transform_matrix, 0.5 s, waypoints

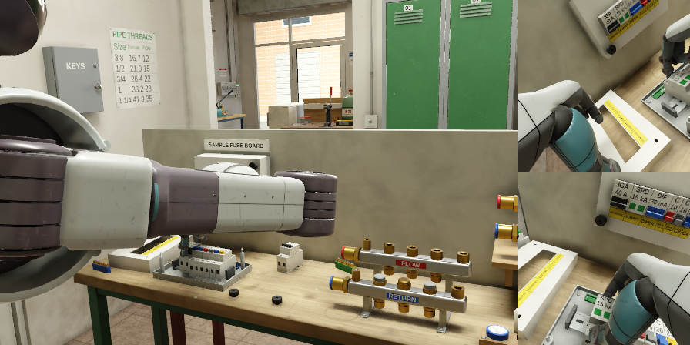R 711 268 960, -5 32 -95, 98 18 1, 31, tips 22 21 154, 22 88 154, 9 56 78. L 652 473 1019, 0 1 -100, -100 -1 0, 47, tips 21 -11 154, 21 -104 155, 8 -54 93. Base. Camera -168 -745 1421, 75 64 -19, 64 -77 -5
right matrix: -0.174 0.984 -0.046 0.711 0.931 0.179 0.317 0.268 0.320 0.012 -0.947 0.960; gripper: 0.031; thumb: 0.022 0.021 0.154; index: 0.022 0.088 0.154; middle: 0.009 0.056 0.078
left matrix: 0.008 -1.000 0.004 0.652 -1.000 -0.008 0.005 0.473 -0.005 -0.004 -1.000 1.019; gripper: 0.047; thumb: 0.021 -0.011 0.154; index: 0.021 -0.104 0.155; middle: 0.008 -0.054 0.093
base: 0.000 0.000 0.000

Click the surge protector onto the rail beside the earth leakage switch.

right matrix: -0.173 0.984 -0.047 0.710 0.933 0.179 0.312 0.267 0.315 0.010 -0.949 0.957; gripper: 0.015; thumb: 0.024 0.048 0.148; index: 0.026 0.064 0.149; middle: 0.009 0.056 0.079
left matrix: 0.008 -1.000 0.003 0.653 -1.000 -0.008 0.004 0.474 -0.004 -0.003 -1.000 1.019; thumb: 0.021 -0.012 0.154; middle: 0.008 -0.055 0.093
